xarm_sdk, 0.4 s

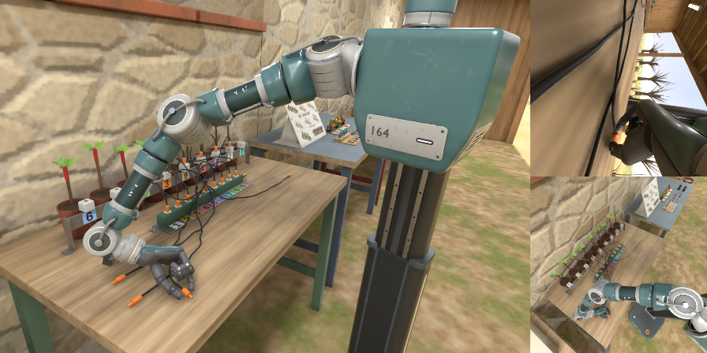R 326 -334 11, -8 77 -63, -100 -7 3, 10, tips 13 29 124, 15 65 125, 6 43 74, -10 40 66, -22 39 59. Base. Camera 654 213 558, -68 -63 -37, -70 72 6
arm.set_servo_cartesian([326.4, -333.7, 11.4, 177.2, 50.5, -88.0])
arm.set_gripper_position(91)
arm.move_thumb(13.5, 28.9, 124.2)
arm.move_index(15.5, 65.2, 125.3)
arm.move_middle(6.1, 43.2, 74.4)
arm.move_ring(-9.8, 39.9, 65.7)
arm.move_little(-21.7, 39.5, 59.2)
base.move(0.0, 0.0, 0.0)

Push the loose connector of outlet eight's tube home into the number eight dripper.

arm.set_servo_cartesian([326.5, -333.1, 9.2, 177.3, 50.3, -87.9])
arm.set_gripper_position(0)
arm.move_thumb(15.1, 33.0, 124.1)
arm.move_index(15.0, 60.2, 125.3)
arm.move_middle(5.7, 43.6, 73.8)
arm.move_ring(-9.8, 40.0, 65.9)
arm.move_little(-21.5, 39.6, 59.4)
